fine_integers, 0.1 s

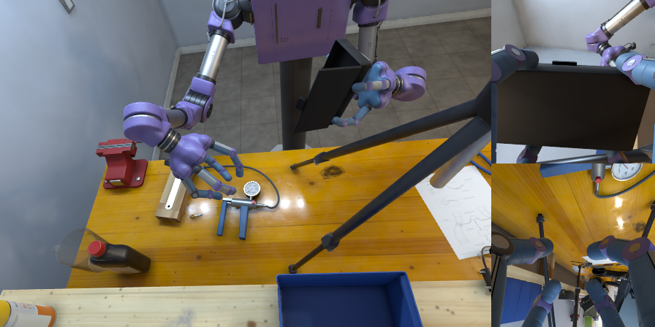R 700 -285 247, 27 62 -74, -49 75 45, 66, tips 0 -47 179, 38 0 179, 0 38 179, -37 0 179. L 522 27 374, 28 -90 34, -64 -44 -63, 142, tips 0 83 180, 78 10 180, -4 -79 180, -81 -8 179. Camera 1064 -162 895, -54 -9 -84, 4 99 -14
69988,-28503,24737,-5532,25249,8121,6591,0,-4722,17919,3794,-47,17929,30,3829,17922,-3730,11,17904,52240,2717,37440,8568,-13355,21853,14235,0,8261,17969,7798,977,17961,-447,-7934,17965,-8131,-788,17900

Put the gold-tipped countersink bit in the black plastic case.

70207,-30330,22557,-1930,26595,7812,4442,0,-3423,17919,2874,-47,17919,30,2877,17914,-2875,10,17896,51957,2589,36994,7994,-13038,21866,12790,0,6328,17904,4910,-45,17664,226,-4829,17664,-4742,-168,17599
